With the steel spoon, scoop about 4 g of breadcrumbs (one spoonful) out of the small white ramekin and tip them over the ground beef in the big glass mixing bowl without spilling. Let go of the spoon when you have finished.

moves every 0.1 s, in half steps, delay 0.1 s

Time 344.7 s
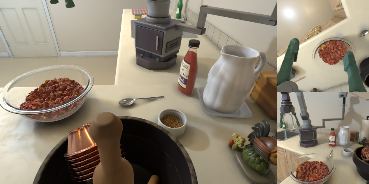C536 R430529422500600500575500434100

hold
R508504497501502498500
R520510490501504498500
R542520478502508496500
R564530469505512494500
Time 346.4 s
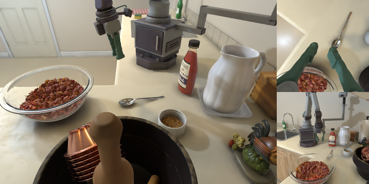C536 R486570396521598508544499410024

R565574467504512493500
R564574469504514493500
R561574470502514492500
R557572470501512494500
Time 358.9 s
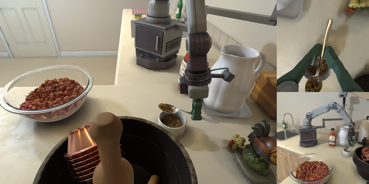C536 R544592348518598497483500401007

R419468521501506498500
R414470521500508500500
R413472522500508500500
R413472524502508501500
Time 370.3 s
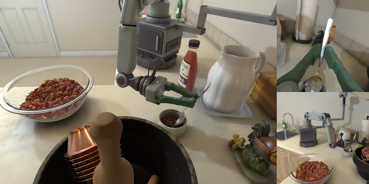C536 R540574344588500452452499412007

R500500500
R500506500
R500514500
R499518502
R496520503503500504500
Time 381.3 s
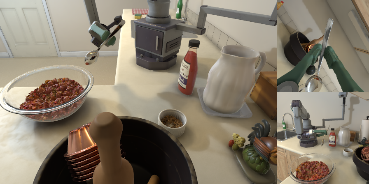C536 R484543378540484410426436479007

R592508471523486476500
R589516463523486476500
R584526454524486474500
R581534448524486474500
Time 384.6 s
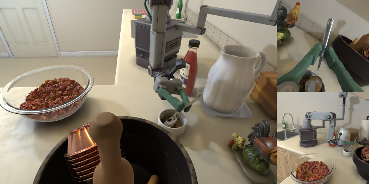C536 R533578342529500404407475472007

R497494521503498490500
R497486512505494485500
R495480502507488481500
R495480493508480479500
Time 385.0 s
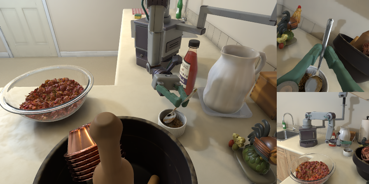C536 R532577345532500405407484468007

R500486491508472479500
R504494493509468482500
R507500495509468486500
R511500496509466486500
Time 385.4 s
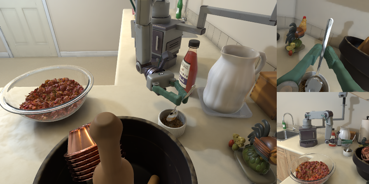C536 R532574343551500414414500449007

R511500496511466487500
R511502496512466488500
R512504497512466488500
R513504500512468488500
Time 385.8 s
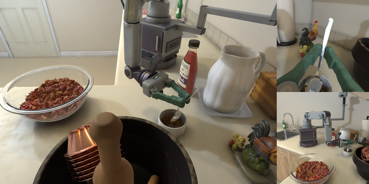C536 R535574342572500431431513429007

R512506499512472490500
R508514502507480495500
R501520503504490497500
R493518505
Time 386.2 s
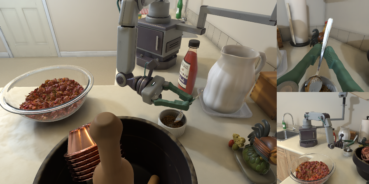C536 R537576342583499444446522419007

R485510508
R480502510496500503500
R478496509493502505500
R486488506487506509500
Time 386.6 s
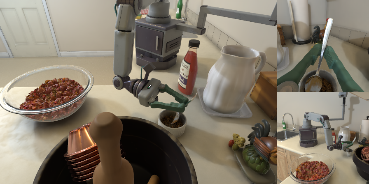C536 R533579344584500445447521418007

R496480507484508510500
R508480502486514511500
R513484495487518509500
R512490488490520506500
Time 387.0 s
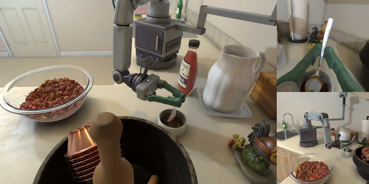C536 R533575345580500440440509421007

R512496484493522505500
R512500479496524505500
R510500480496524505500
R506500483496520503500
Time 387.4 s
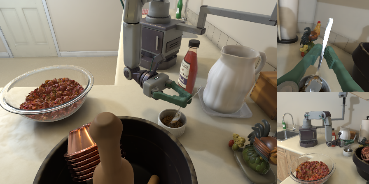C536 R535574342568500427427501432007

R503500488498514504500
R503500495
hold
hold
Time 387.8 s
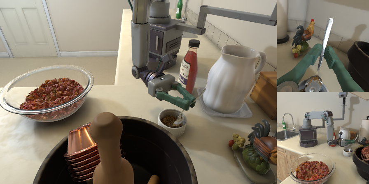C536 R536574339560500420420498440007

R500506500
R500514500
R499518502
R496518503504500502500
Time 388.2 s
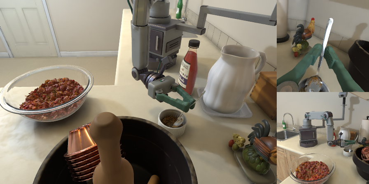C536 R536577339560500420420498440007

R495516506506500505500
R493512510510500507500
R490508511514500509500
R493508510514500511500
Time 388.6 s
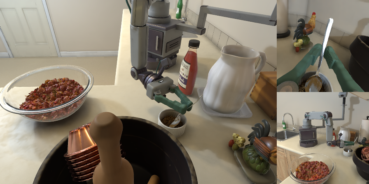C536 R535579341560507420420499440007

R496510507516500512500
R498512504518500513500
R504516495521500517500
R508518488524500519500
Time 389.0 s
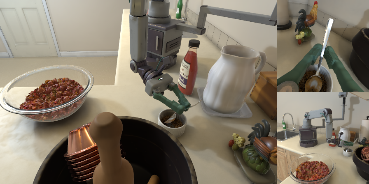C536 R534582342559523422420499439007

R510520485526500519500
R513522482526500519500
R513524482526500519500
R512526484528500520500
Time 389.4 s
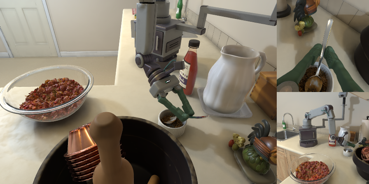C536 R537586339554546430421499439007

R511524486528500520500
R511524487525500521500
R512520490523496520500
R510516494521494517500
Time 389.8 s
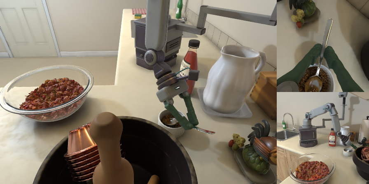C536 R540592336546567442421500438007

R509512495519492516500
R510510498519490516500
R511508501519490516500
R508508502517490515500
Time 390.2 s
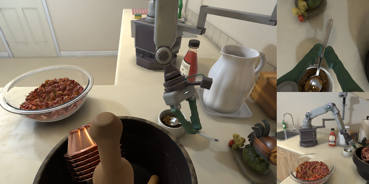C536 R542595335540580456426500433007

R508508502515490514500
R509508504515490514500
R509510504516490517500
R509510504518488518500
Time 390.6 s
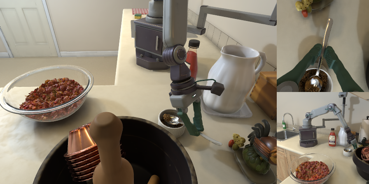C536 R544597335532590470432500426007

R506508505517488519500
R506506510515488519500
R506502510514488518500
R505498507513486515500
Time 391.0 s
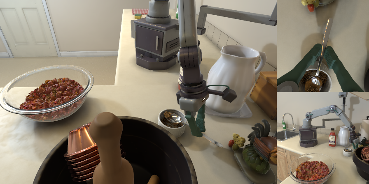C536 R546598337523596482439500421007

R504496506509488513500
R504496506506490510500
R502498505504494506500
hold
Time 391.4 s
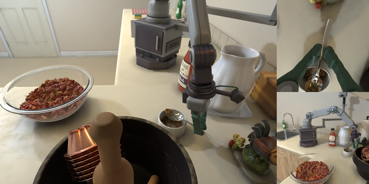C536 R547597338515598490446500416007

hold
hold
hold
hold
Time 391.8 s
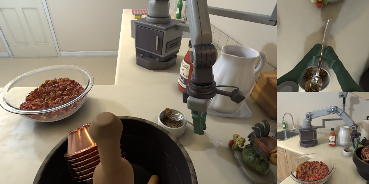C536 R547597338515598490446500416007

R497494501
R494486504
R483478512
R470472521501498498500
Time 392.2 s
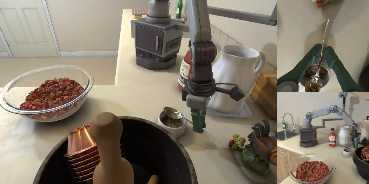C536 R545594339515598490446500416007

R457466534
R445466549502498501500
R437468556500496500500
R433470561
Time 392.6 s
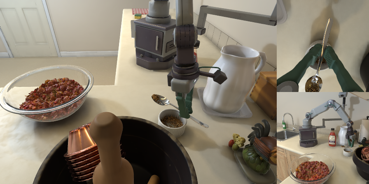C536 R533587349516598490448500415007

R431472560503498499500
R428472556503496499500
R423472554500496500500
R422474551500496500500
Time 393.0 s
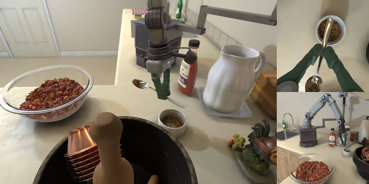C536 R517581362517598490450500414007

R418476545
R415478538500496500500
R413480533500496500500
R409480527501496498500
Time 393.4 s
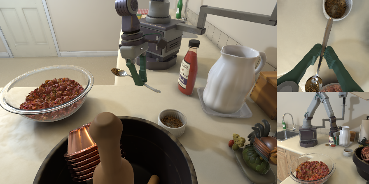C536 R498575370518598490452500412007

R407482517
R404486511500496500500
R404490505
R404490500500496500500
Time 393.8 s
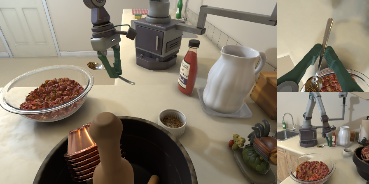C536 R477572373520597490454501411007

R404490496
R409492491497498501500
R423496489492498498500
R441500489485496495500
